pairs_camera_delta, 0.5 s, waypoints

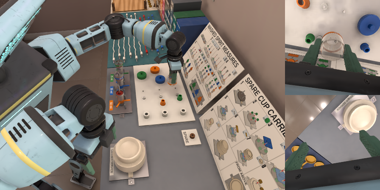R -118 166 568, 4 70 71, 41 -66 63, 110. L 154 -89 1000, 4 70 72, -9 -71 70, 47. Base. Camera 755, -4 -70 -71

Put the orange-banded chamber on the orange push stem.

R: position x=+0 y=+0 z=+0 | L: position x=-171 y=-18 z=-99 rotation rx=+0.1 ry=-0.2 rz=+0.1 grip=-6 | base forward=+0 left=+0 turn_left=+0.0
